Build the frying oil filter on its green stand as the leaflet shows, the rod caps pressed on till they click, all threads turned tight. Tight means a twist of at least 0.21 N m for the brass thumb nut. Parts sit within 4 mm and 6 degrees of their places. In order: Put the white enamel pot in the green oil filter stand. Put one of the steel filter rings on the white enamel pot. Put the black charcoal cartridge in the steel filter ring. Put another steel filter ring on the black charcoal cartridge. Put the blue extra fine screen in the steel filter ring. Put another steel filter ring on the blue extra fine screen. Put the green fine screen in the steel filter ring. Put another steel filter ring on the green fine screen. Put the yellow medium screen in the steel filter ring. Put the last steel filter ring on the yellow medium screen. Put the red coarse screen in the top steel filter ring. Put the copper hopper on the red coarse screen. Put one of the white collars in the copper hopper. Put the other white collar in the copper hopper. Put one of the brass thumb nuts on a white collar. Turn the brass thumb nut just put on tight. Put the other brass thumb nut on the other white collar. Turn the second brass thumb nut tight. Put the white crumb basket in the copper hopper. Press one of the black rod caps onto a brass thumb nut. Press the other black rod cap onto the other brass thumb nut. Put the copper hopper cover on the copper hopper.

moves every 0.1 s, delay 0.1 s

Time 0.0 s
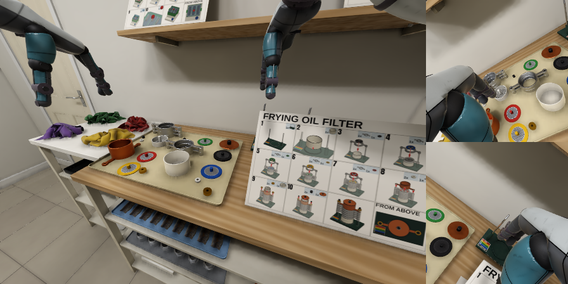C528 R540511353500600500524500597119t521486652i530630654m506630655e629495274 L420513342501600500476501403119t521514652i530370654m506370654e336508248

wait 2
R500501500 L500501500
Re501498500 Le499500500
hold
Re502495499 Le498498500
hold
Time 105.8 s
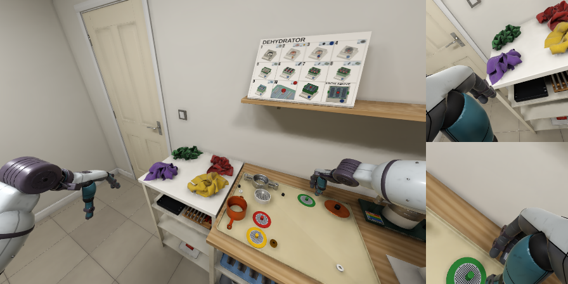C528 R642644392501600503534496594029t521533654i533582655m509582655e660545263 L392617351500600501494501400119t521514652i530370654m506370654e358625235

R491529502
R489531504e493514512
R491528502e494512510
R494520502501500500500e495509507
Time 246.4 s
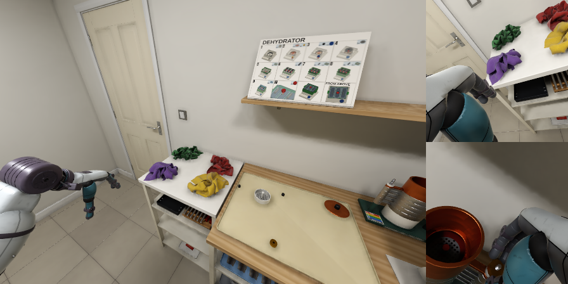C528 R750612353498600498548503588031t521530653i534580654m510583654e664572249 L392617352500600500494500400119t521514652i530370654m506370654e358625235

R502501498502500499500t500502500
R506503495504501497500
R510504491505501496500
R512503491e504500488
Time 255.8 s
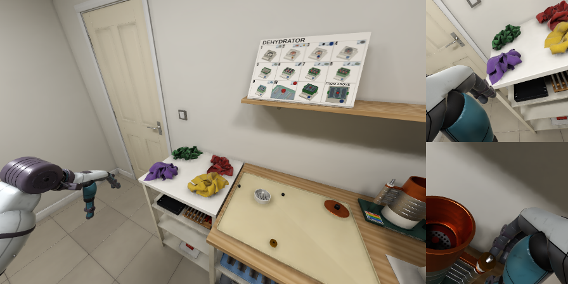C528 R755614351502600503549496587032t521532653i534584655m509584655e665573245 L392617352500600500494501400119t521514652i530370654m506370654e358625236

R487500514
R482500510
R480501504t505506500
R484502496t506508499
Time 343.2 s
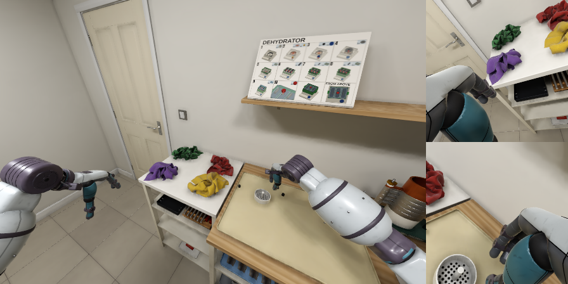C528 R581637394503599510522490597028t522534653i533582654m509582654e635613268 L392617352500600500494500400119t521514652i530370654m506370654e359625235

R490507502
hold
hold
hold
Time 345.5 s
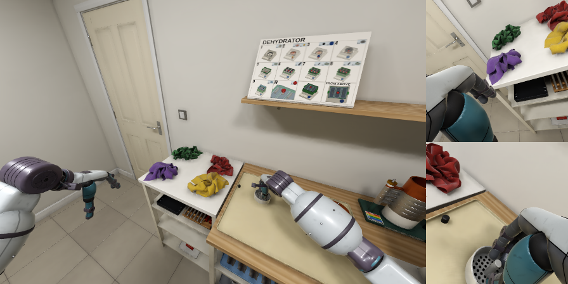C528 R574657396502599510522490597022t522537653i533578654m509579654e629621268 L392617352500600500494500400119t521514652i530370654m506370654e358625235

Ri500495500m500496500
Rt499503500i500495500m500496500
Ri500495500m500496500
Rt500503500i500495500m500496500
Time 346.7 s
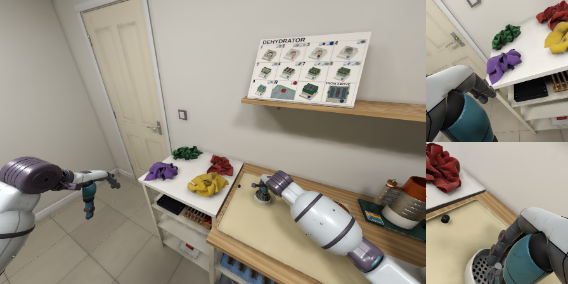C528 R574657396502599510522490597004t522543653i533566654m509569654e629621268 L392617352500600500494500400119t521514652i530370654m506370654e358625235

Rt500503500i500498500
hold
hold
R503489499t500503499
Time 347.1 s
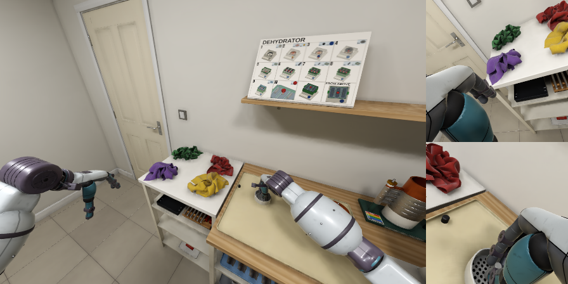C528 R574657396502599510522490597004t522543653i534566655m509569654e629621268 L392617352500600500494500400119t521514652i530370654m506370654e358625235

R509478498
R523468494t500505498i499497499m500497499
R537468489t500505499
R547468486500503501500e529479481
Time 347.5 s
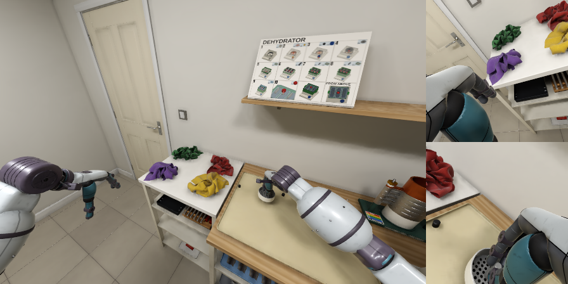C528 R580648394503599510522489597004t521543653i534566655m509569654e632618267 L392617352500600500494500400119t521514652i530370654m506370654e359625235

R550469485500505501500t500506499e528478480
R550471485500505500500e526479480
R550473486499505500500i500497499e525480480
R551474486499504500500
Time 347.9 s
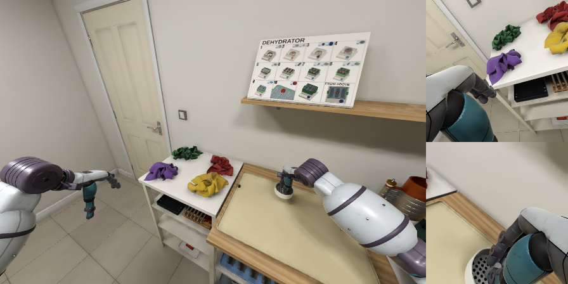C528 R600636389503599511528489595004t521543653i533566655m509569654e643610259 L392617352500600501494501400119t521514652i530370654m506370654e358625236

R552472486500504500500
R552473485500504500500m499497499
R552474484500504500500
R551475485499504500500
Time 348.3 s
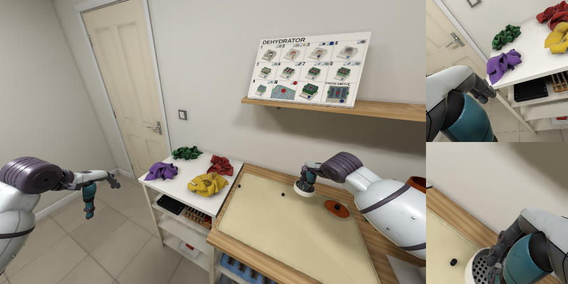C528 R620625383503599510533489594003t521544653i534565655m509569654e653602250 L392617352500600501494501400119t521514652i530370654m506370654e358625235

R551475485499504500500e518477478
R551475485499504500500e517476478
R553475484500504499500e516477477
R553476484500503500500e514479477
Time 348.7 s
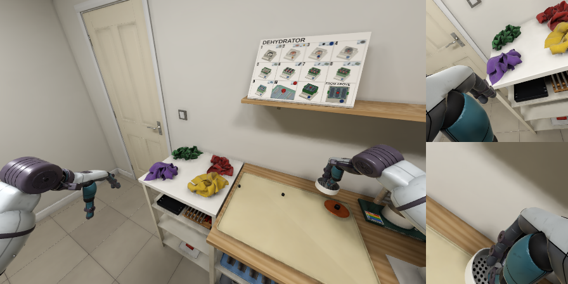C528 R641615377504599509538490592003t521544653i534565655m508569654e660593241 L392617352500600501494501400119t521514652i530370654m506370654e359625235

R553477483500503500500
R553476483500504500500
R552479483500504500500
R552479484500504500500
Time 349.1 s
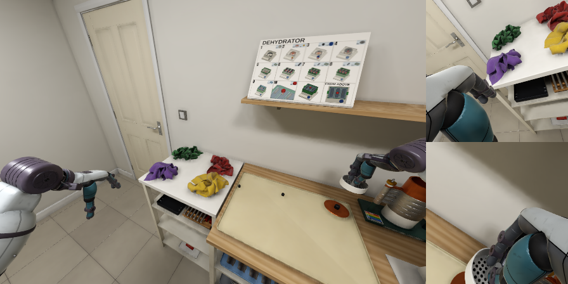C528 R662606371504599509543490590003t521544653i534565655m508569654e665585233 L392617352500600501494501400119t521514652i530370654m506370654e358625236

R553479484500504499500
R555481484500504499500
R555482485500504499500
R556484485500504500500e505485491
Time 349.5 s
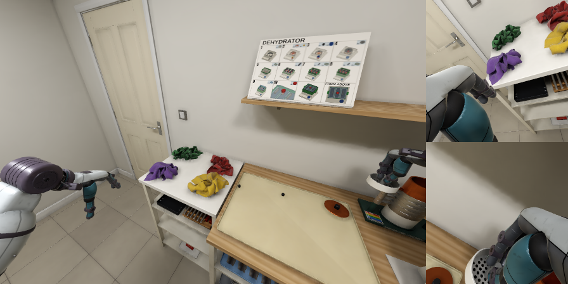C528 R684598364505599509547490588003t521544653i534565655m508569654e668579226 L392617352500600501494501400119t521514652i530370654m506370654e359625236

R556485486500503500500e504486494
R557488487500503500500e503489497
R556488488500504499500
R555491488500504499500
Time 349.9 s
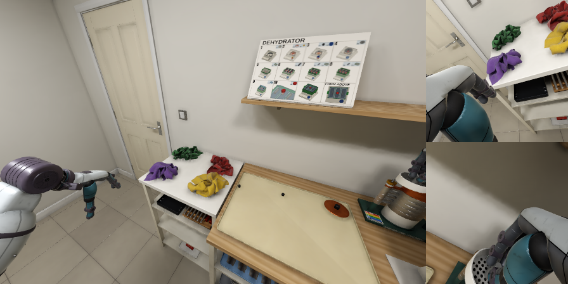C528 R710591358505600508552490585003t521544653i534565655m508569654e670573224 L392617352500600500494500400119t521514652i530370654m506370654e358625236

R551491491500504499500
R539500502
R525507515
R514512523
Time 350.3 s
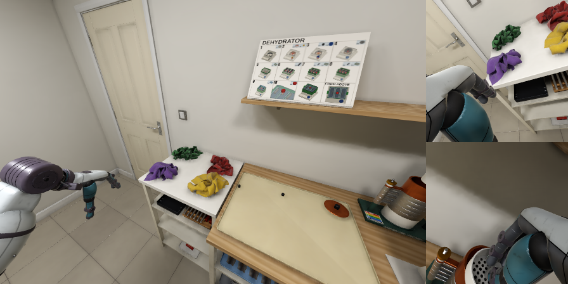C528 R726591358505600508555490583003t521544653i534565655m508569654e669573231 L392617352500600501494501400119t521514652i530370654m506370654e358625236

R510511522
R505507514
hold
hold
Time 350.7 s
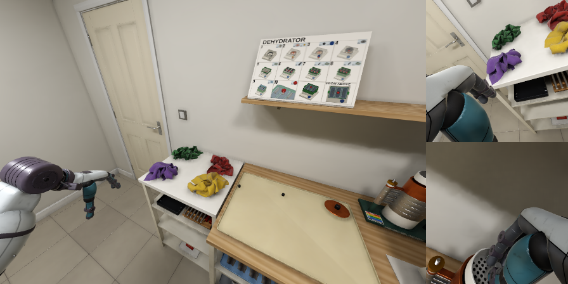C528 R729594364505600508555490583003t521544653i534565655m508569654e667574238 L392617352500600500494500400119t521514652i530370654m506370654e358625235

hold
hold
hold
hold
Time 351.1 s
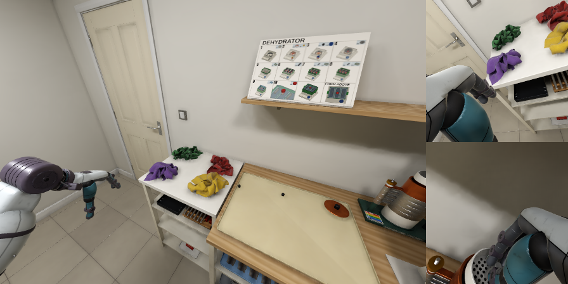C528 R729594364506599508555490583003t521544653i534565655m508569654e667575238 L392617352500600500494500400119t521514652i530370654m506370654e358625236

hold
R501503500501500501500
R501507500501500502500
R501510500
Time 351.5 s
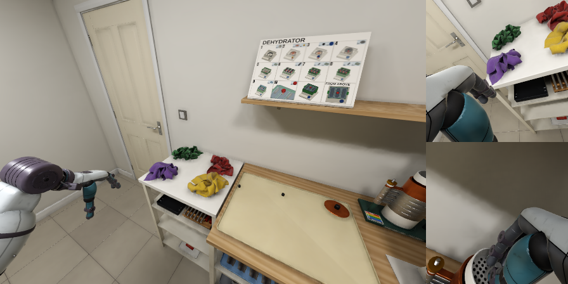C528 R729594364505599509555490583003t521544653i534565655m508569654e667575238 L392617352500600500494501400119t521514652i530370654m506370654e359625236

R500509500t501506498
hold
hold
R499499500
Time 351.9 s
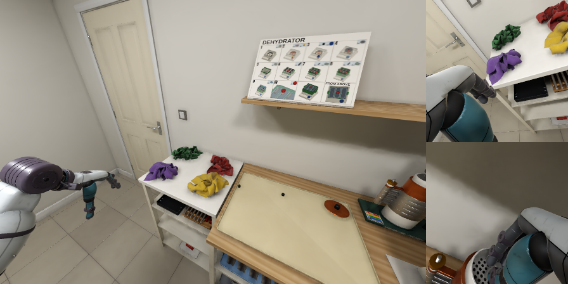C528 R729597364504599509555490583002t522544653i534565655m508569655e667576237 L392617352500600500494500400119t521514652i530370654m506370654e358625235

hold
hold
hold
R500506500499500501500
R500513500
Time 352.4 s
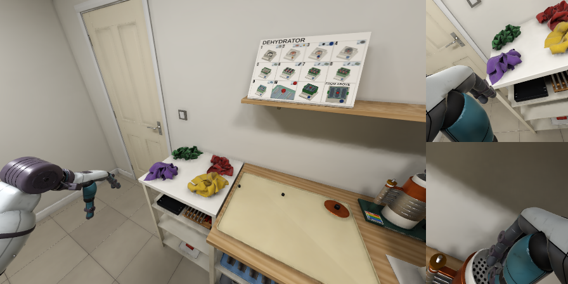C528 R729597364504599509555490583002t522544653i534565655m508569655e667576237 L392617352500600500494500400119t521514652i530370654m506370654e358625235

R501522501499500501500
R501526501499500501500
R501524501
R500518500499500500500
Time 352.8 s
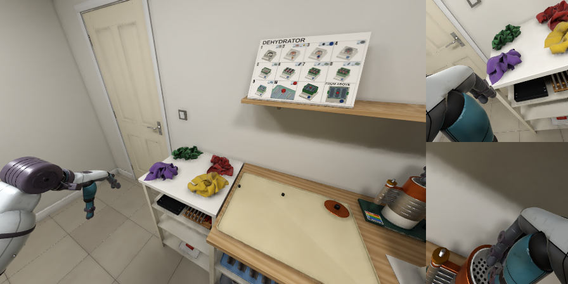C528 R729605364503600508555492583002t522544653i534565655m508569655e666578238 L392617352500600500494500400119t521514652i530370654m506370654e358625236

R500508500
hold
hold
hold
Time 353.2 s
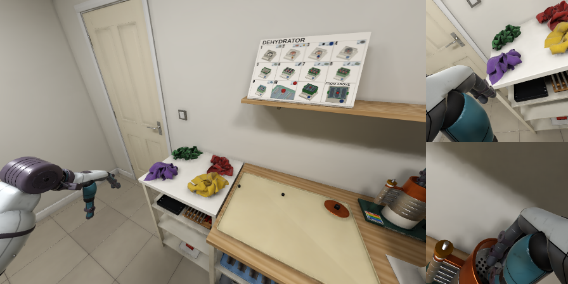C528 R730609364503600507555493583002t522544653i534565655m508569654e666580238 L392617352500600501494501400119t521514652i530370654m506370654e358625236

hold
hold
hold
Rt500503499i499499499m500498499
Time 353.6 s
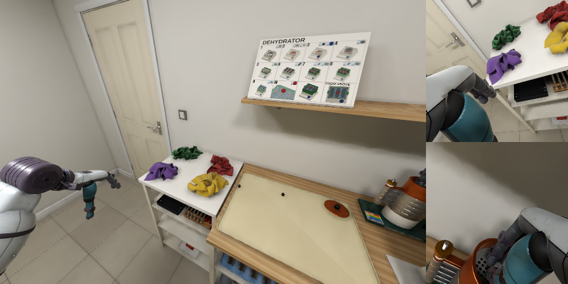C528 R729609364503600507555493583002t522544653i534565655m508569654e666580238 L392617352500600500494500400119t521514652i530370654m506370654e358625235

Rt501500500i500499500m500499500
Rt500499500i500501500m500501500
hold
Rt500499500i500502500m500502500
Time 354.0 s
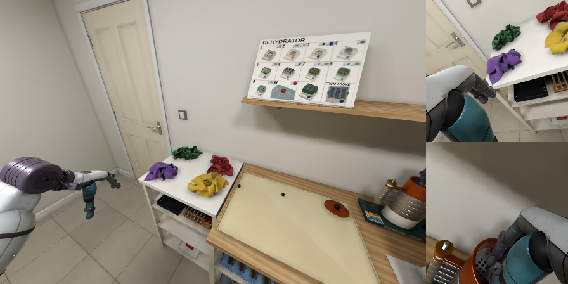C528 R729609364503600507555493583005t522543653i534566655m508570655e666580238 L392617352500600500494500400119t521514652i530370654m506370654e358625236

Rt500499500m500502500
Rt500496500i500505500m500505500
Rt500497500
Ri500504500
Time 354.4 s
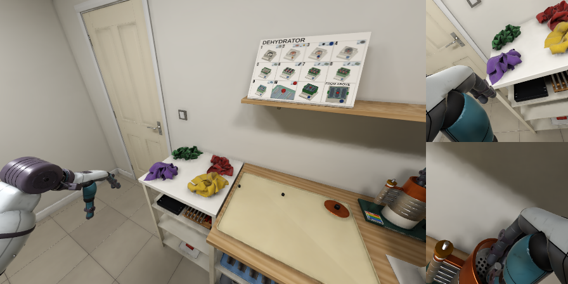C528 R730609364503600507555493583011t522540653i534570655m508574655e666580238 L392617352500600500494500400119t521514652i530370654m506370654e358625236

Rt500501500i500505500
hold
R500501500
hold
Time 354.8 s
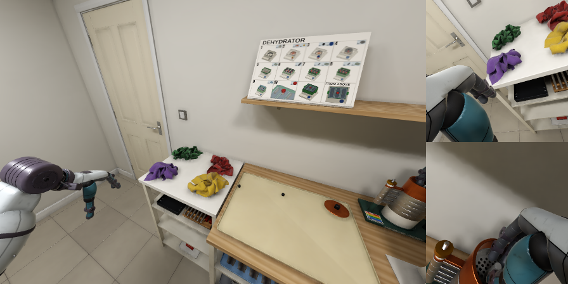C528 R729609364503600507555493583014t522540653i534575654m508575654e666580238 L392617352500600500494500400119t521514652i530370654m506370654e358625236

hold
R500489500502500499500
R499478498503500498500e505492489
R493473487504500498500m501501500
R485479476
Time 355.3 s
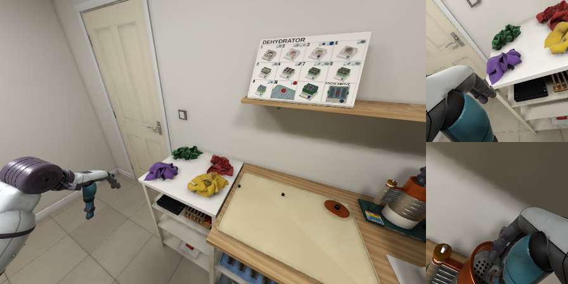C528 R729605364504599509555490583014t522541653i534575655m508575655e666578236 L392617352500600500494500400119t521514652i530370654m506370654e358625235

R471485475501499500500
R458490484500498501500t500498500i500502500m500502500
R448498502498497501500t500494500i500505500m500505500
R446502517498496502500t500493500i500506500m500506500
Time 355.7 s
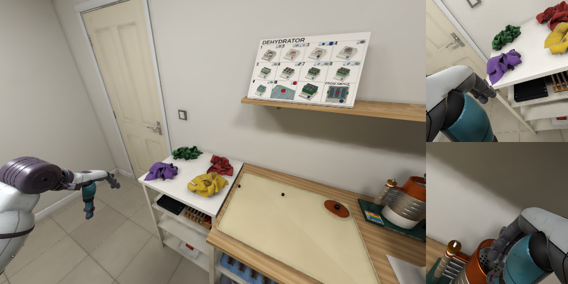C528 R719598356506599511554487583015t522540653i534576654m509576654e670575222 L392617352500600501494501400119t521514652i530370654m506370654e358625236

R445508526498496502500
R446511527498497501500t500498500
R447513525498497501500e493512521
R448515524498497501500e493512521
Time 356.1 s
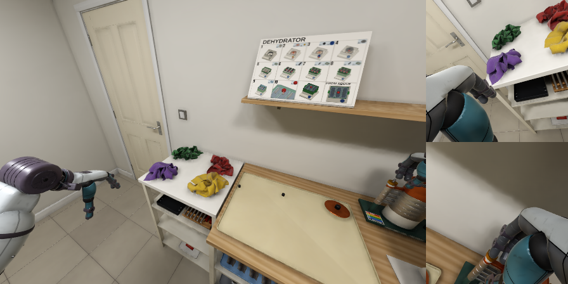C528 R694601364504600509550490586028t521534653i534582654m509582654e668580227 L392617351500600500494500400119t521514652i530370654m506370654e358625235

R449517523498496501500
R448523524497495502500
R450521525498495501500
R451522524498495501500
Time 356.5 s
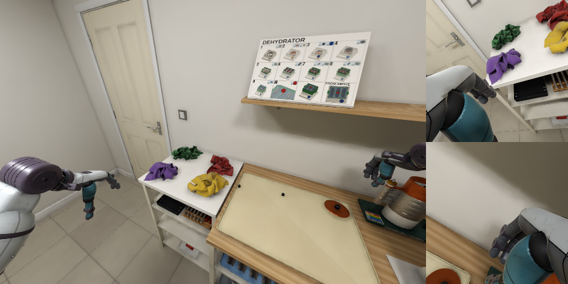C528 R674609374502600506545494589028t521534653i534582654m509582654e664586237 L392617351500600500494500400119t521514652i530370654m506370654e358625235

R451525522498495501500
R451525522498496501500
R451526522498496501500e484515526
R452527523498496501500e483514526
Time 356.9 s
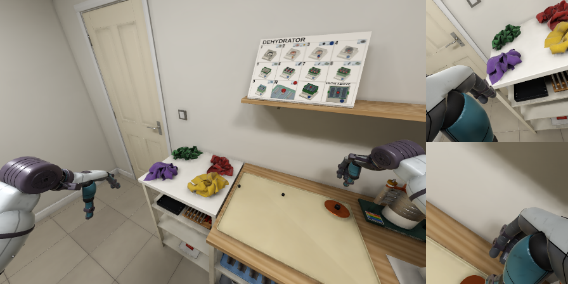C528 R656617382501600503540496592028t521534653i534582654m509582654e659592245 L392617351500600500494500400119t521514652i530370654m506370654e358625235

R453527523498495501500
R452530522497495501500
R452529522497494501500
R453528522497494501500
